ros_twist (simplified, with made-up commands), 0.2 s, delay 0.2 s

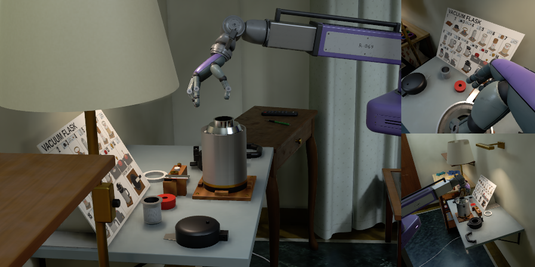R 426 576 286, -47 25 -85, 65 74 -15, 70, tips 15 5 122, 21 90 122, 4 90 123, -13 91 120, -28 91 104. Base. Camera -707 1891 694, 64 -71 -28, -75 -66 -4

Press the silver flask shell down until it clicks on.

twist: {linear: {x: -0.015, y: -0.025, z: -0.048}, angular: {x: -0.41, y: -0.42, z: -0.57}}
gripper: {position: 0.093}
thumb: {thumb_x: 0.000, thumb_y: -0.038, thumb_z: -0.010}
index: {index_x: 0.005, index_y: 0.031, index_z: -0.012}
middle: {middle_x: 0.000, middle_y: 0.036, middle_z: -0.010}
ring: {ring_x: 0.000, ring_y: 0.026, ring_z: -0.005}
little: {little_x: 0.000, little_y: 0.012, little_z: -0.005}
cmd_vel: {linear: {x: 0.000, y: 0.000}, angular: {z: 0.00}}
